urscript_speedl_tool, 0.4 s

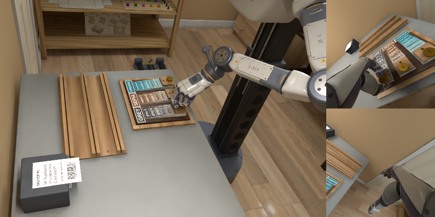R -46 373 1086, 0 100 0, -95 0 -30, 96, tips 15 -12 123, 21 106 124, 4 106 125, -13 107 122, -28 104 102. L 189 683 794, 0 100 0, 94 0 33, 22, tips 15 -26 125, 24 -63 125, 6 -64 125, -10 -40 66, -22 -39 60. Camera 731, 11 67 74, 99 -17 0

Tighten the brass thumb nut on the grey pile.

speedl(in_tool([0.000, 0.000, 0.000, 0.00, 0.00, 0.00]), a=5) # right
rq_move(0) # right
set_thumb([0.000, 0.000, 0.000]) # right
set_index([0.000, 0.000, 0.000]) # right
set_middle([0.000, 0.000, 0.000]) # right
set_ring([0.000, 0.000, 0.000]) # right
set_little([0.000, 0.000, 0.000]) # right
speedl(in_tool([0.001, 0.002, 0.002, -0.01, -0.01, 0.75]), a=5) # left
rq_move(246) # left
set_thumb([0.008, -0.063, -0.022]) # left
set_index([-0.004, 0.024, -0.010]) # left
set_middle([-0.002, 0.026, -0.011]) # left
set_ring([0.000, 0.000, -0.005]) # left
set_little([0.000, 0.000, -0.005]) # left
